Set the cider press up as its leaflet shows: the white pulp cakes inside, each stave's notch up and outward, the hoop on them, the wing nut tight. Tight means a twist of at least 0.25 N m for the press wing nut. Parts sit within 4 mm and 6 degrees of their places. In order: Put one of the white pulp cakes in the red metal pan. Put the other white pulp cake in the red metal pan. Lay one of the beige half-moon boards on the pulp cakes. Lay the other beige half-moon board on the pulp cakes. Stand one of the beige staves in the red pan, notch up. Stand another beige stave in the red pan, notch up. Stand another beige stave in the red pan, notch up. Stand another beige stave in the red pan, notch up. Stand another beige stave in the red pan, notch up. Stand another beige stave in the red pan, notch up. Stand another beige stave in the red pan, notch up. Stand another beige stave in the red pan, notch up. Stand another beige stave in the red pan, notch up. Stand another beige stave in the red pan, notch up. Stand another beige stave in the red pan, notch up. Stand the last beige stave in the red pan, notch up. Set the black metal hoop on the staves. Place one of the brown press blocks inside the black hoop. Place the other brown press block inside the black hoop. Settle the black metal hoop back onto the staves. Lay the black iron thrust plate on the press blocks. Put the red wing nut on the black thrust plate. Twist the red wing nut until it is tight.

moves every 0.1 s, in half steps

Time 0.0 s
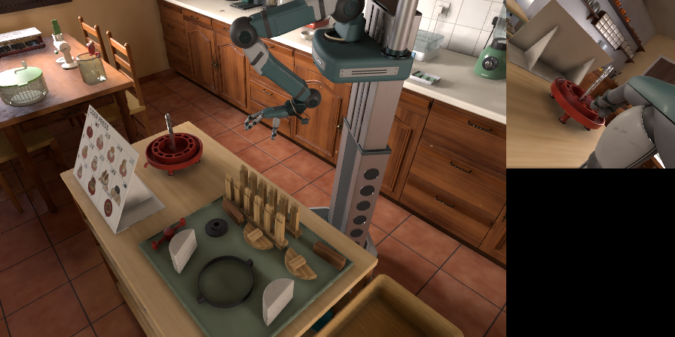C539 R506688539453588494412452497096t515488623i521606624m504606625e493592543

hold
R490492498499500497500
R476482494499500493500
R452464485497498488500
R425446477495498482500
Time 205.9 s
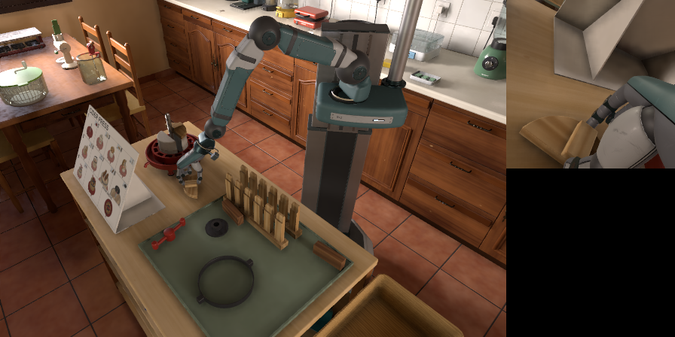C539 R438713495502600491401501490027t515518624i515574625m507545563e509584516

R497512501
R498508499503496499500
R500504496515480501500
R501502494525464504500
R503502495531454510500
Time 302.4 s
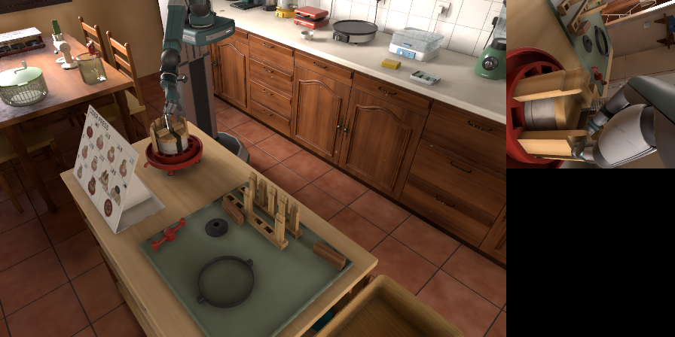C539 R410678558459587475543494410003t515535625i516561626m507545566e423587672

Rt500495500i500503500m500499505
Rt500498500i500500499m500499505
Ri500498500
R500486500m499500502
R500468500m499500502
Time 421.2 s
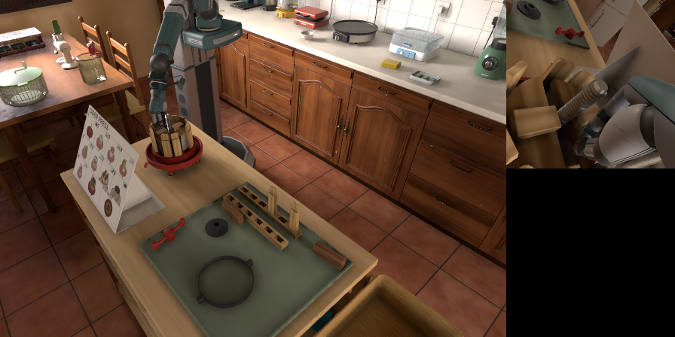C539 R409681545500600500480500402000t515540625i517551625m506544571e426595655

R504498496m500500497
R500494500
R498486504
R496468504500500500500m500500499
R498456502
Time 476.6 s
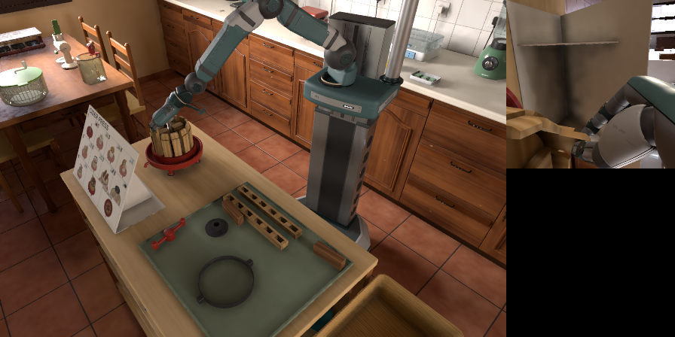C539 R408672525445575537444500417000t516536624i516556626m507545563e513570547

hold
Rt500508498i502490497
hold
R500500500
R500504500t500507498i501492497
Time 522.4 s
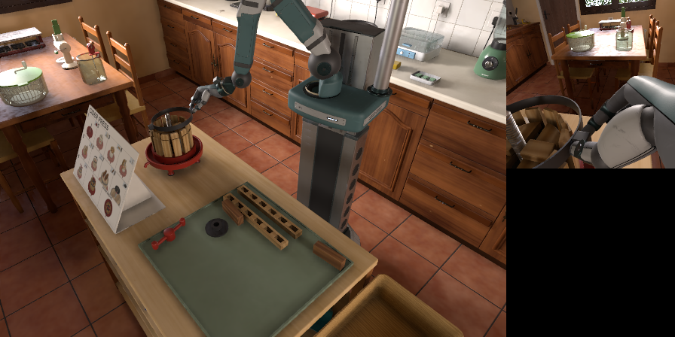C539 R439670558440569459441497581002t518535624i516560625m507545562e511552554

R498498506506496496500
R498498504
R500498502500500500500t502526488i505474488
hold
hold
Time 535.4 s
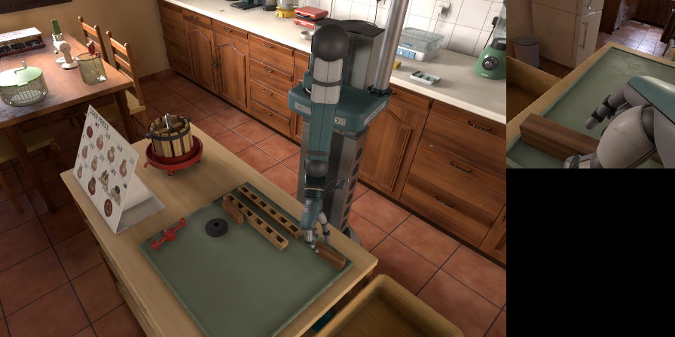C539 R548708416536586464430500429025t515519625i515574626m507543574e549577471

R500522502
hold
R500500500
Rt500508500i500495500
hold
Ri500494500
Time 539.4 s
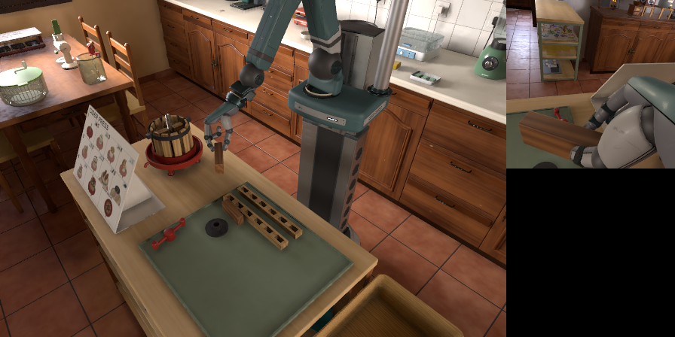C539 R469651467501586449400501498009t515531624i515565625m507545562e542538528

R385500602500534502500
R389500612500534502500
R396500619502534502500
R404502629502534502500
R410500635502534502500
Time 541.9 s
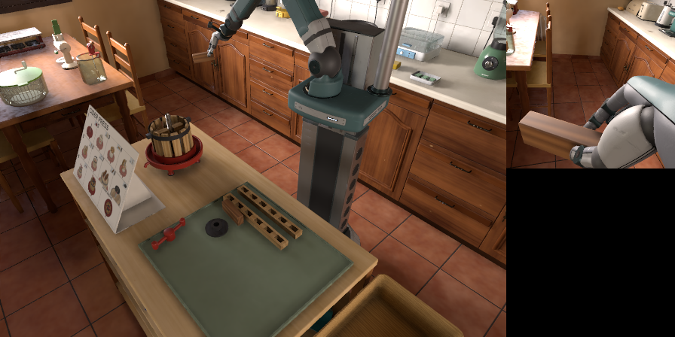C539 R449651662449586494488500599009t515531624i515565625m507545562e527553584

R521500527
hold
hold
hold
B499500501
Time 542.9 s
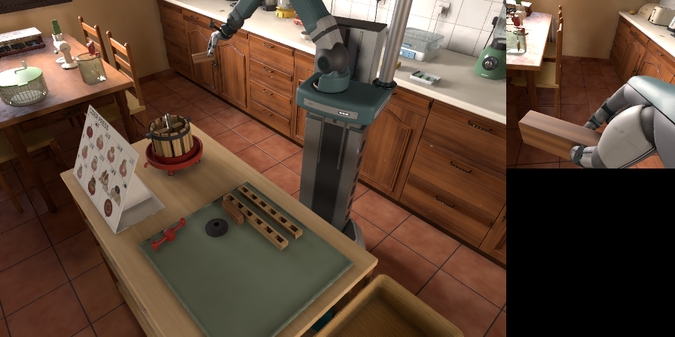C539 R447651660450586489477500597009t515531624i515565625m507545562e533554591

R498500500 B443497566
B439496571
R498500500500500500500 B437496572
B439496569
R500500500 B445497564
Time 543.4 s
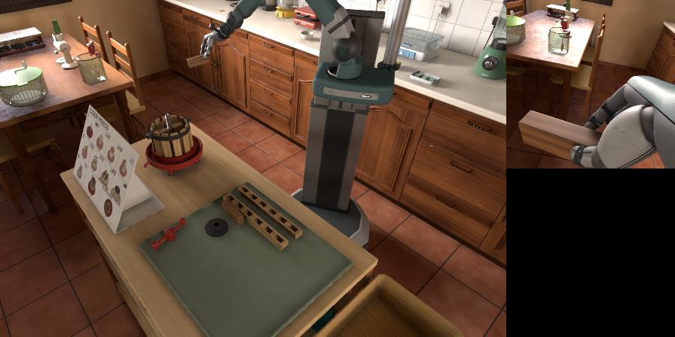C539 R442651652455586476452500588009t515531624i515565625m507545562e542554606

B452497556
B461498544
B472499530
R500500500 B485499516
B499499508
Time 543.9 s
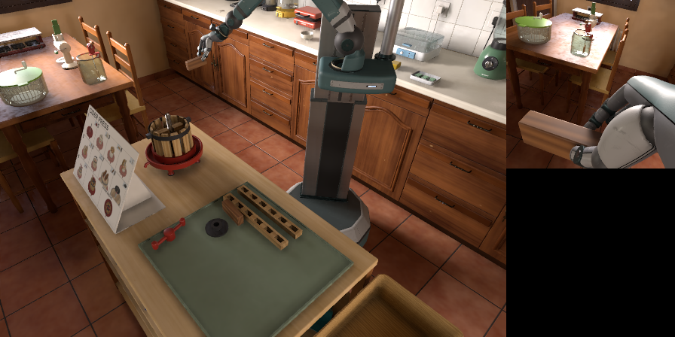C539 R440652647458586470442500581009t515531624i515565625m507545562e546554617

R499498497 B512499513
B525500528
R500500496 B536501545
R500500493 B546502557
B554503565
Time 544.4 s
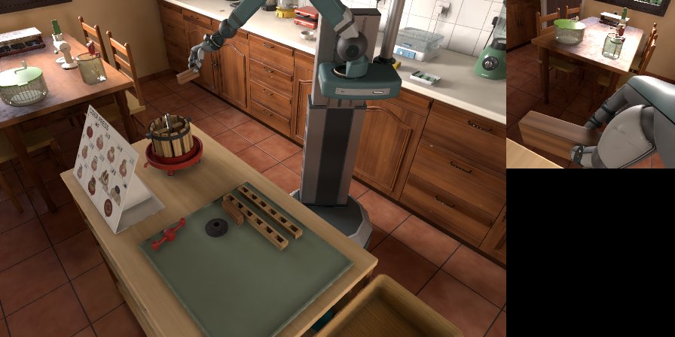C539 R434652606463586465431500572009t515531624i515565625m507545562e544554595

B560503570
R502498497i502485495 B562504572
B561504574
B558504570
B553503562
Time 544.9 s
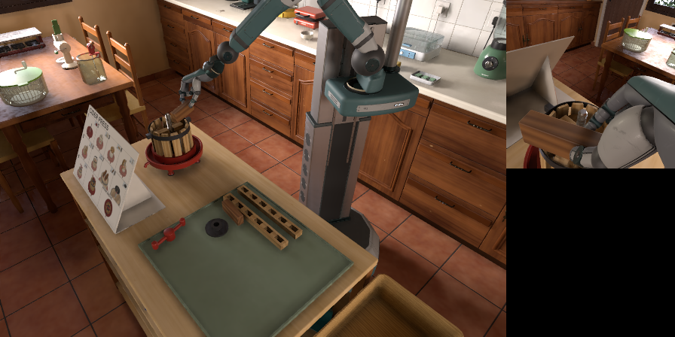C539 R440652529474586456414500551009t515531624i515564625m507545562e548554548

B544502552
R500500503 B534502540
R499500506 B522501526
B510501509
R499498506 B503501496
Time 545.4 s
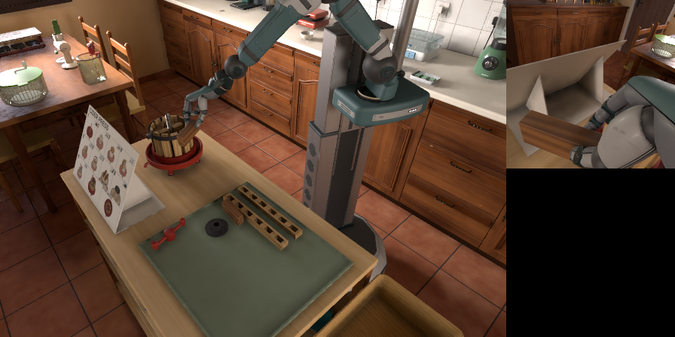C539 R448652500478586454409500542009t515531624i515564625m507545562e555554526

B503501484
B506500472
R502500496 B508500461
R500500500 B510500452
B513500443
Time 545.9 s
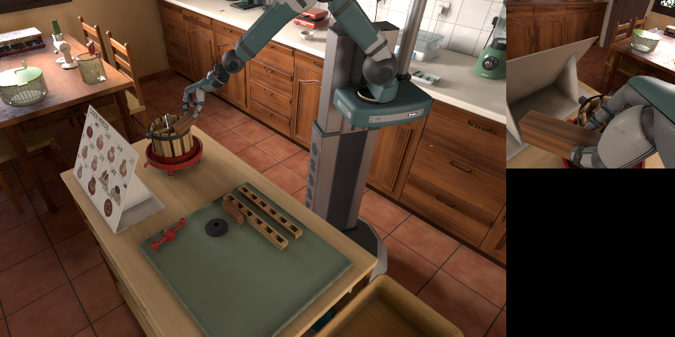C539 R444651518472586457416500554009t515531624i515564625m507545562e554554529

B515500435
B516500429
R501500501 B517499425
B517499421
B517499421
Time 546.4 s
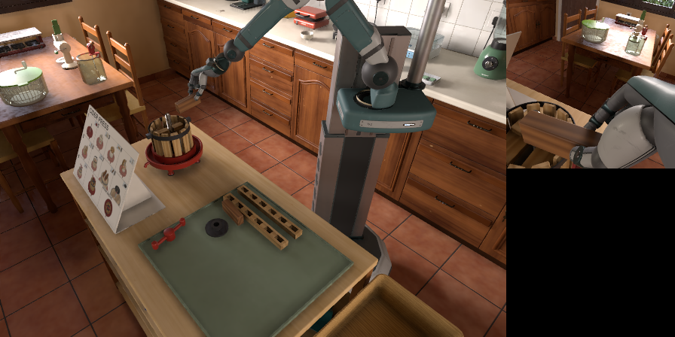C539 R443652554462586467434500575009t515531624i515564625m507545562e552554534

R500498500 B518499422
B517499424
B516499428
B515499435
R500500500 B513500443
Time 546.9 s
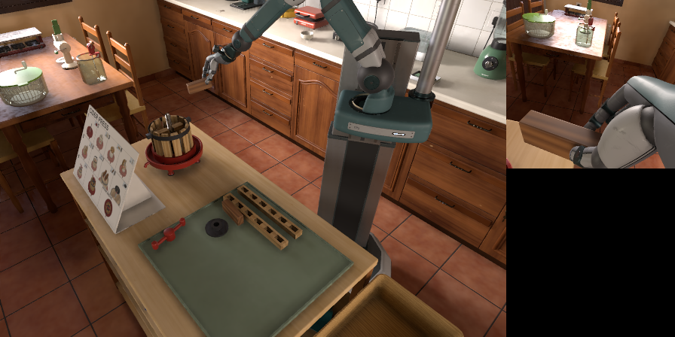C539 R452651588454586478456500590009t515531624i515564625m507545562e552554540

B511500452
R500500500 B509500461
B506500472
B503500485
R498500498
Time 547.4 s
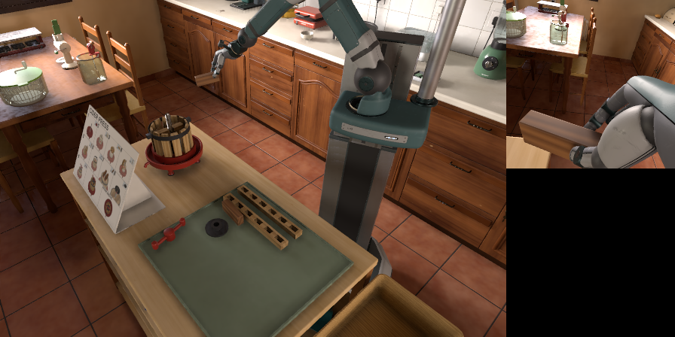C539 R458652601452586483466500594009t515531624i515564625m507545562e552554543

hold
hold
R502498500
hold
hold
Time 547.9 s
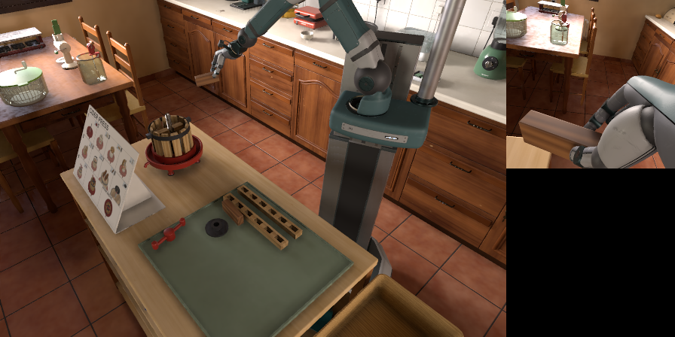C539 R458651601452586483466500594009t515531624i515564625m507545562e552554543

R488502487500498500500
R471506473500494502500
R449512452501490504500
R433516432503486507500
R424518416501482506500
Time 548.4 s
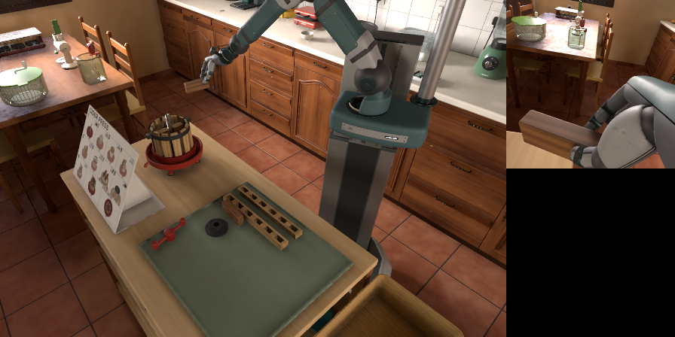C539 R446655588451585479457498590009t515531624i515564625m507545562e547557541

R420520407501482506500
R421520401501482506500
R427520396501482506500
R431520395500482508500
R438522398500484508500
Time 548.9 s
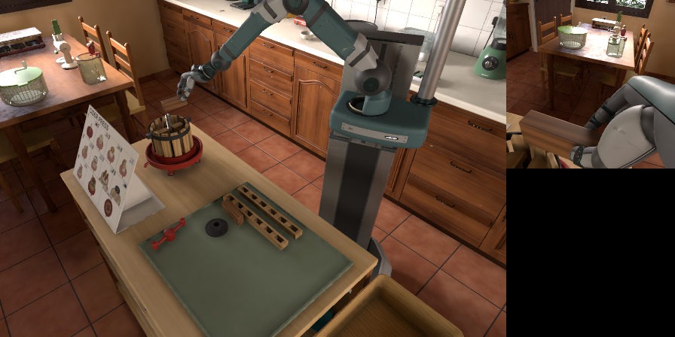C539 R426660561451582471442494582009t515531624i515564625m507545562e535564533

R450528418499486506500
R466530439499490504500
R483524466
R495518485
R499510494
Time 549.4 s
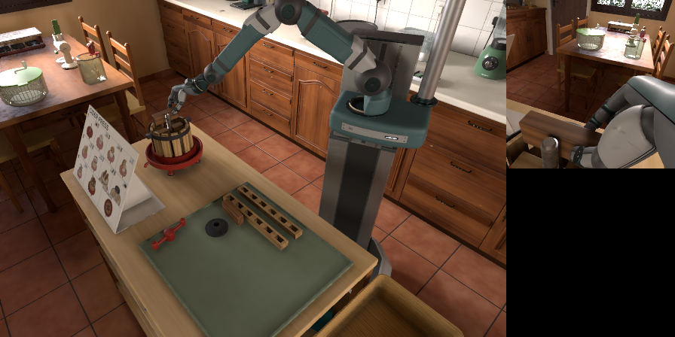C539 R419667550451581468438494578009t515531624i515564625m507545562e529570529

hold
R500500500500500500500
R500498500
hold
R502502498502498500500
R502506498503496503500
R502510500503498503500
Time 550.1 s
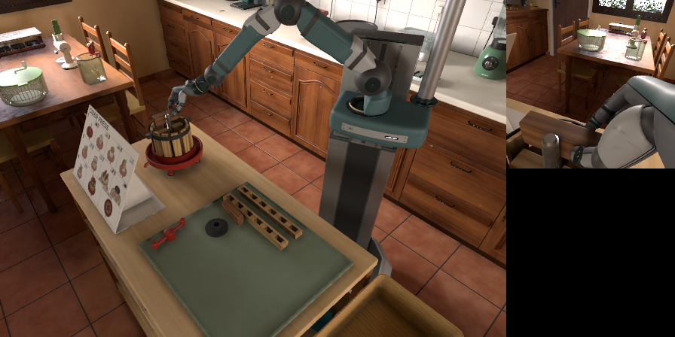C539 R419668550451581468437492577009t515531624i515564625m507545562e529570529

R500510502
R497508503
R497508503
R500508502
R500510502
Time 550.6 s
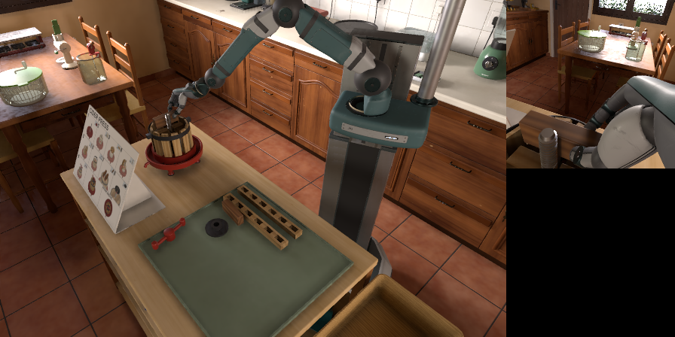C539 R419670551450581469437491577009t515531624i515564625m507545562e528572530

R500510502
R500510500
R500508500
R500510500
R500510500
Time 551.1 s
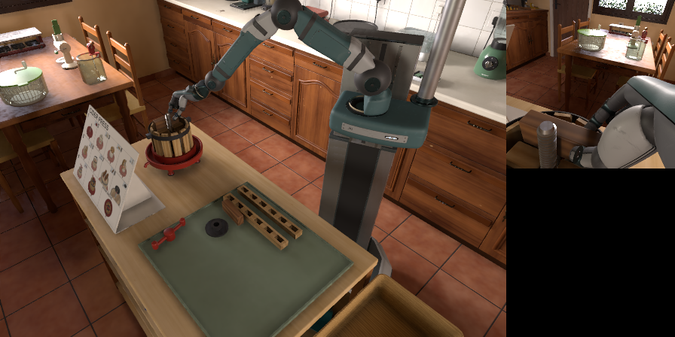C539 R419673551450581469437491577009t516531624i515564625m507545562e526574530

R500510500
R500510500
R500508500
Rt500513497
hold
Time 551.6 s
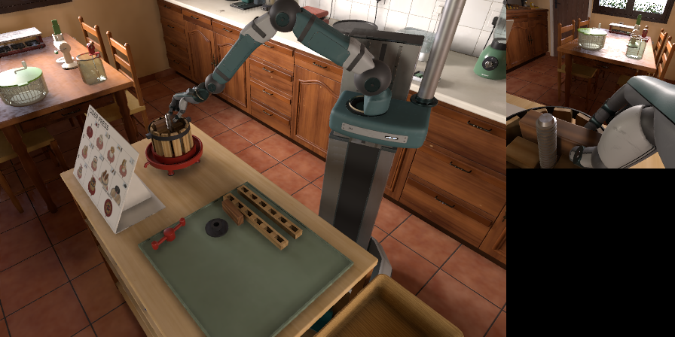C539 R419675551450581469437491577009t515531624i515564625m507545562e526575531

hold
R500502500t500507498i501493498
Rt500500499i500501500
Rt500498500i500502500
Rt500496500i500504500
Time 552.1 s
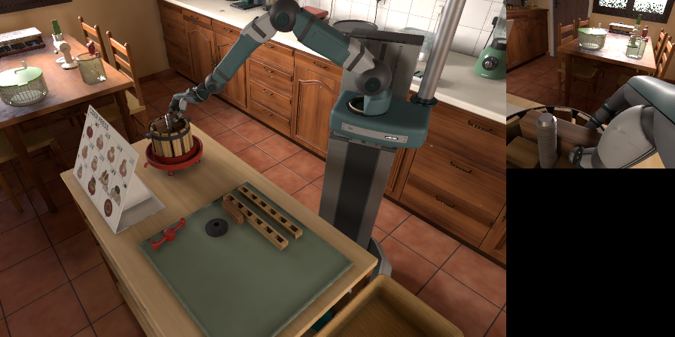C539 R419675551450581469437491577011t515529624i515566625m507545562e526575531

hold
hold
Rt500498500m500499505
Rm500498507
R502490500m500498507
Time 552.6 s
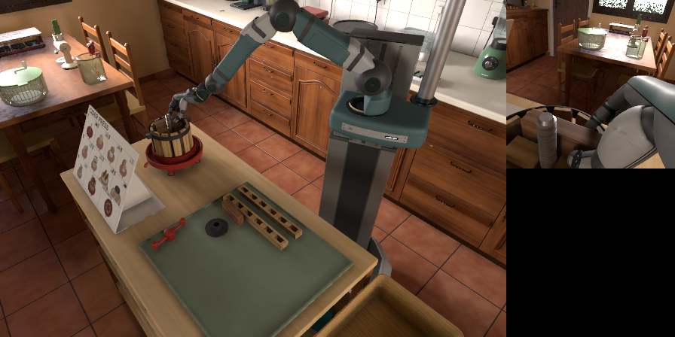C539 R419676551450581469437491577016t515525624i515569625m507543567e525575531

R502474500t500499500m499500506
R500462500m499501504
R500460500m500501503
R500470500
R500486500m500500502
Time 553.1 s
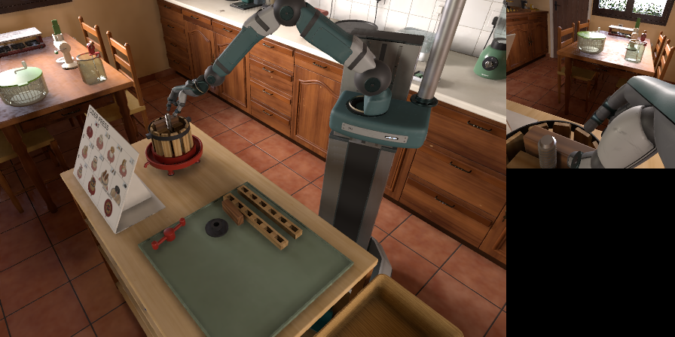C539 R419667551450581469437491577017t515525624i515569625m507543573e529571530

hold
hold
R492498492505494497500t500493500i500506500
R478498481511486494500t500481500i500518500
R456498460524472491500t500473500i500525500
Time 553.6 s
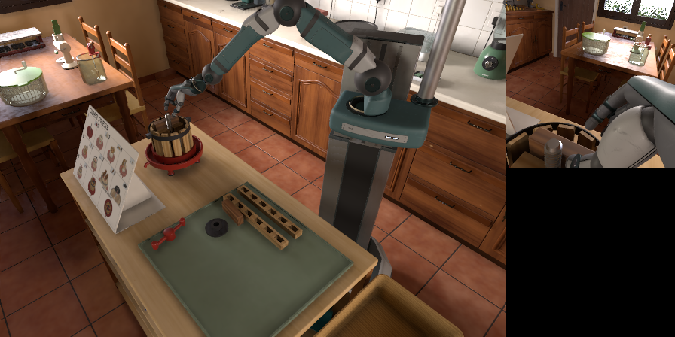C539 R417667549454583470433489573027t515518624i515576625m506543574e528571529

R433498440539458488500i500520500
R419500421550446488500
R414504407555440494500
R423512412551446501500i500501500
R439522423544456505500
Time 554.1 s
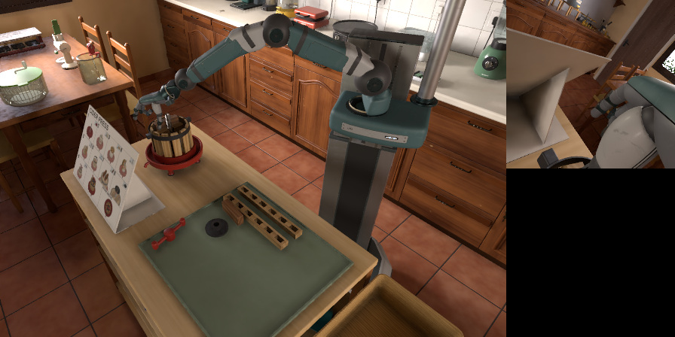C539 R397668530470595493407473525059t515496624i515596625m506543574e518586520

R461528446529470506500
R478530469515484505500
R492526488
R500524498
R503510505t501501500
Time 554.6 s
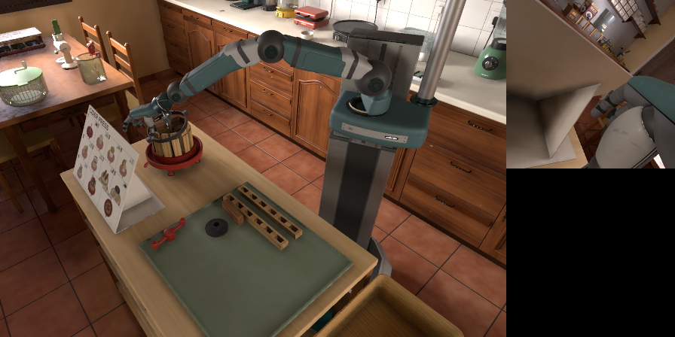C539 R391675523468595502406468507059t515496624i515597625m506543574e514595517

R507502508500502500500
R505500507
R503500505
hold
Rt499499500
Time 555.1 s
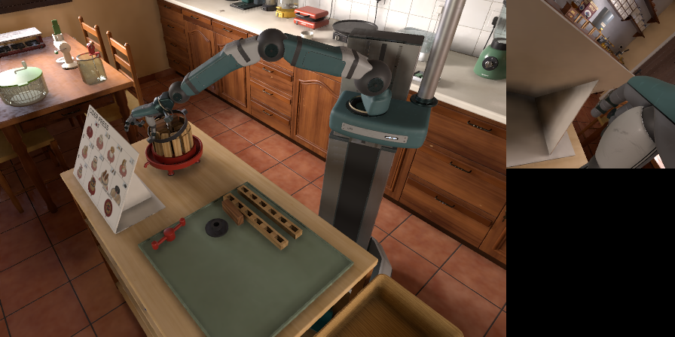C539 R392675524468595503406468508057t516498624i515597625m506543574e515594518

Rt499498500
R498500500
R498492498
R499482496
R498472498t499499500
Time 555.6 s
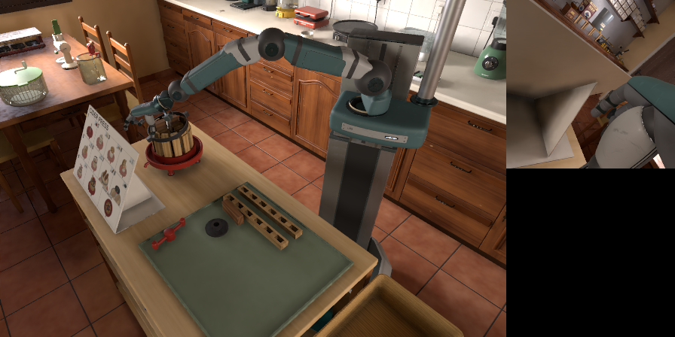C539 R392673524468595503406468508059t515497624i515597625m506543574e515593518

R498466498
R500468500
R500478500t500501500
R500490500
hold
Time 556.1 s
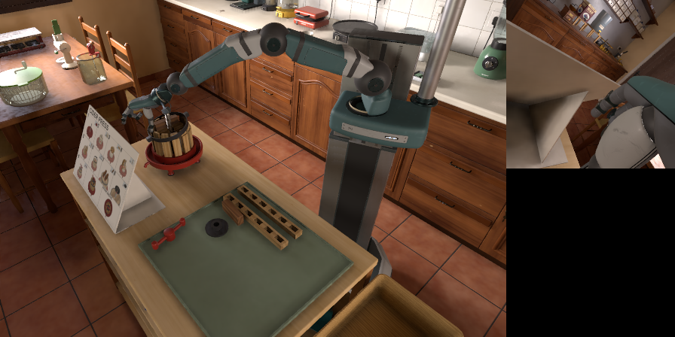C539 R392666524468595503406468508058t515497624i515597625m506543574e516589517

hold
R514504483500496498500t500511500i500488500
R529514461503494497500t500512500
R551524437503488495500t500511500i500489500
R569534417504484491500t500510500i500489500
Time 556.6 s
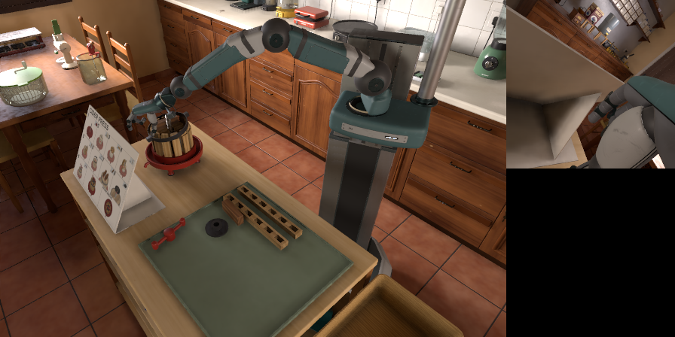C539 R398669516470595502405470502041t515508625i515585625m506543574e518584514

R582540405506482489500t500510500i500489500
R591542403507480487500t500509500i500495500
R597544404507478487500t500499500i500498500
R600544409507478487500t501503499i501493499m500500499
R601544414509478488500t500499500i500498500m500501500
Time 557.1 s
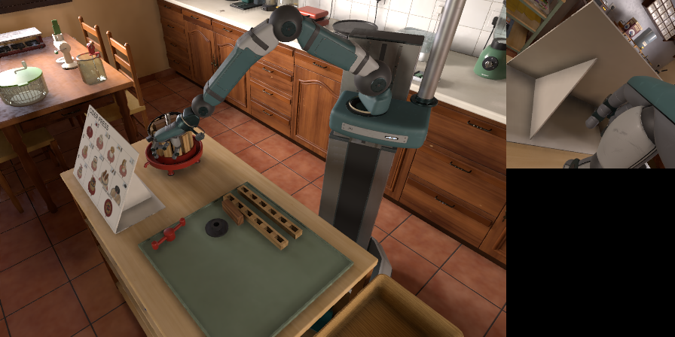C539 R423681491479598504404480482028t515516625i515575625m506543574e524573504

R602546418509478488500t500507499i500493499m500500499
R605546425508476490500t500502500i500502500m500500501
R608546429510476490500i500502500
R608544438510476490500
R609544442510476490500
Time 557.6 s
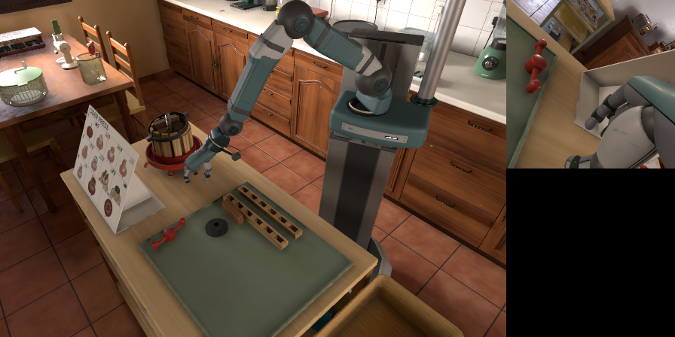C539 R449692474486599509408490462024t515520624i515573625m506543575e530569494

R603542449510476492500
R595538457510478492500
R572528469508482493500
R548518478505488497500
R525510489
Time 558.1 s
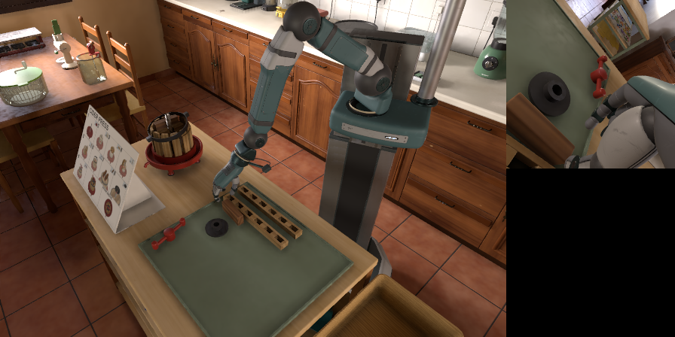C539 R474702463489598515418499443024t515520624i515574625m506543575e532568487

R509504496500498498500
hold
hold
hold
hold
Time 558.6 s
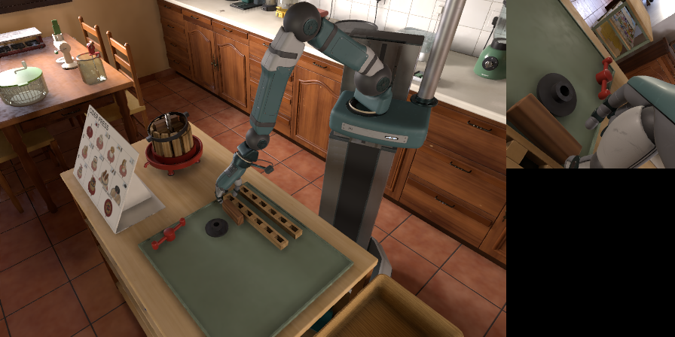C539 R475702463490598515418500443024t515520624i515574625m506543575e533568486

R498514500
R498530500
R500538500
R500536500
R500522500
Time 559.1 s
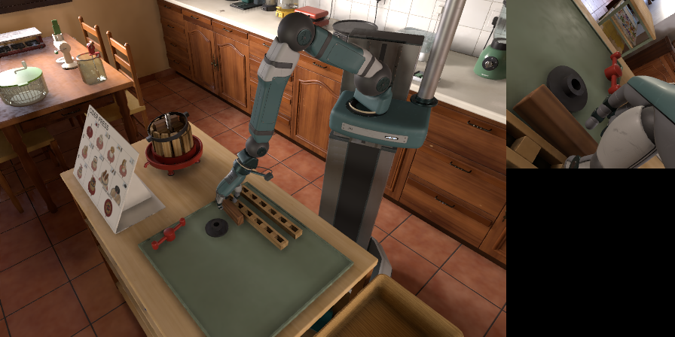C539 R475710463490598515418500443024t515520624i515574625m506543575e529574485

hold
hold
Rt500504500i500496500
hold
Rt500504500i500496500
Rt500504500i500496500
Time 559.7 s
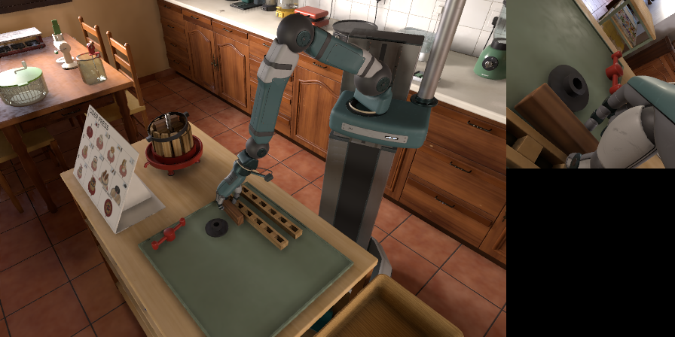C539 R475711463490598515418500443019t515523624i516571625m506543575e528575485

Ri500496500
Rt500503500i500496500
Rt500504500i500496500
Ri500496500
Rt500504500i500496500
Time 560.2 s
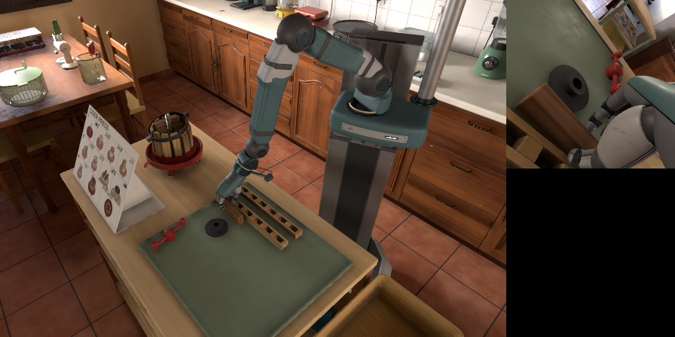C539 R475710463490598515418500443011t516528624i516565626m506543575e528575485

Rt499500500i500499500
Rt500505499i500495499m500500499
Rt500510497i501489497m500500497
Rt501514496i502486495
Rm500500497
Rt501514496i502486496m500500497
Rm500500497
R500500500m500500497
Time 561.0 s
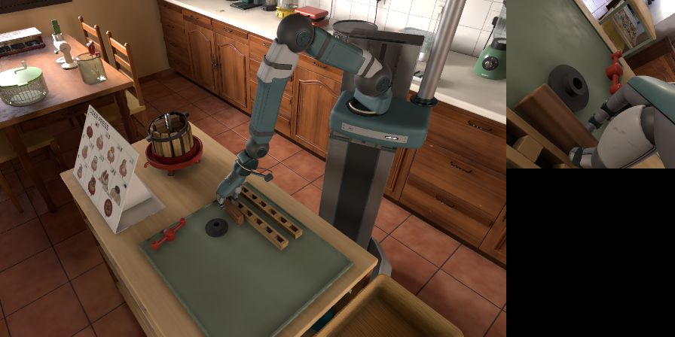C539 R475711463490598515418500443009t515530624i515563625m506544569e528575485

R500498500m500500497
R500488500
R500476502m500500497
R491464512500504500500
R476460525500508500500m500500497
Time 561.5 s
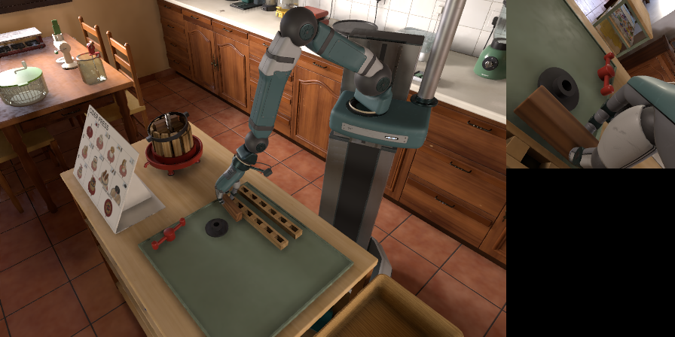C539 R474705465490598515417500444009t515530624i515563625m507544565e530571486

R454474551500514500500
R434492578500520500500
R425506600500524500500m500501499
R424514612500526500500
R437522601500522500500
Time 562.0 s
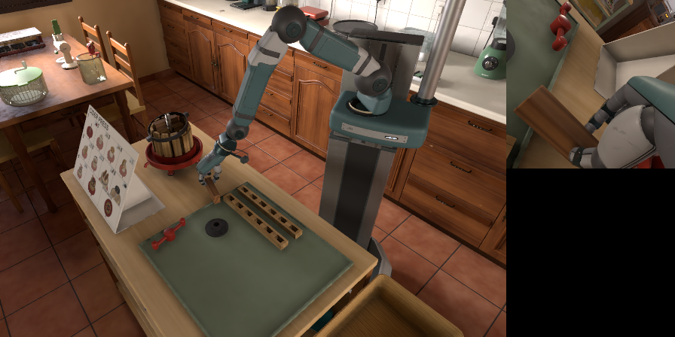C539 R456705488494598516407500462009t515530624i515563625m507545563e525573498

R454526578500516500500
R475526548500510500500
R491522523
hold
R500504502
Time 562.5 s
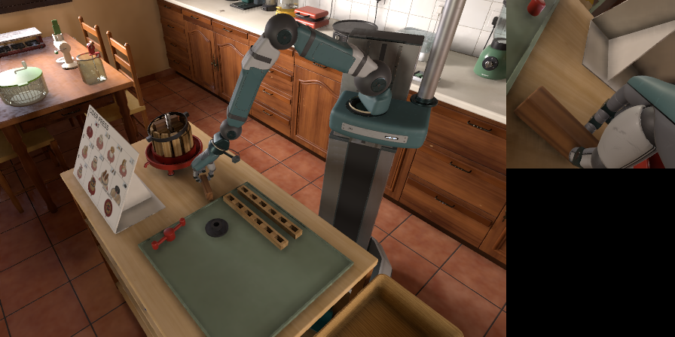C539 R451710496495598517405500468009t515530624i515563625m507545563e521579504

hold
hold
R502504502496508501500
R503510503490516500500t501511497i502488496
R503512503488516497500t501510498i502490497
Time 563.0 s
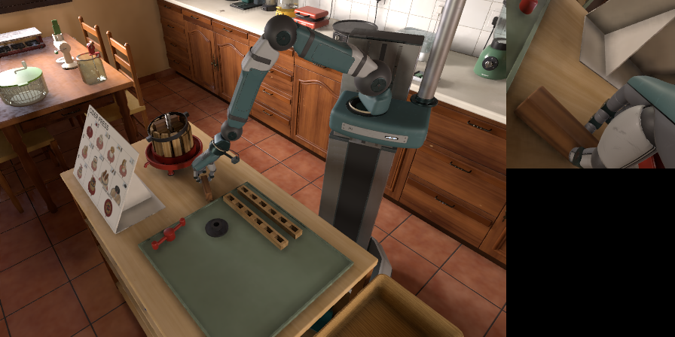C539 R452712497496599512403499475010t515529624i515563625m507545563e520580505

R502510502488518499500
R502506502480526498500t500509498i501491498
R501502504474536496500t501509498
R501502506467544499500i501492498
R501504506463550502500t503508498
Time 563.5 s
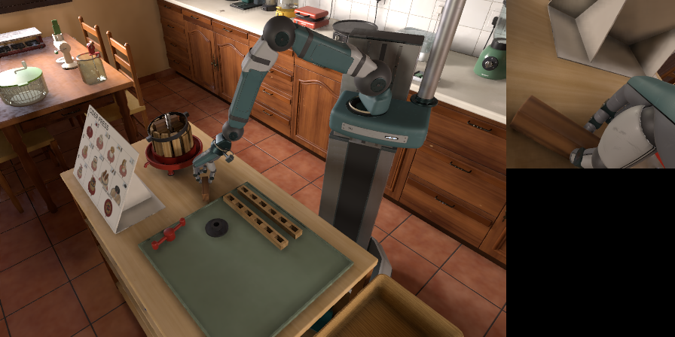C539 R452713497498599490400498508010t514529624i515564626m507545563e520581506

R503504507462550504500
R505504507463548508500
R505504507463544512500
R505504507464542515500
R507504506464538517500
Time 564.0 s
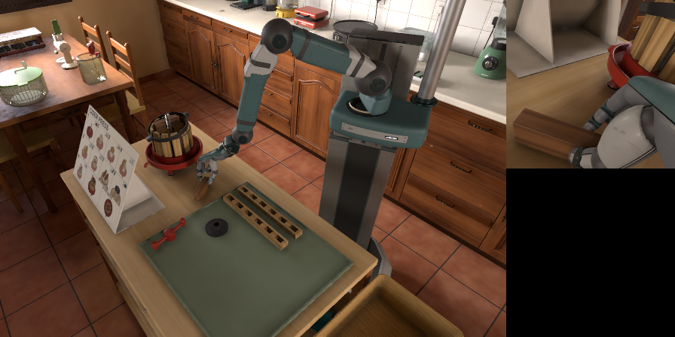C539 R452713497477589460413499549010t515529624i516564626m507545563e518584508

R507504504467532519500
R503504503479520514500
hold
R498500500505496497500
R498498500512490492500
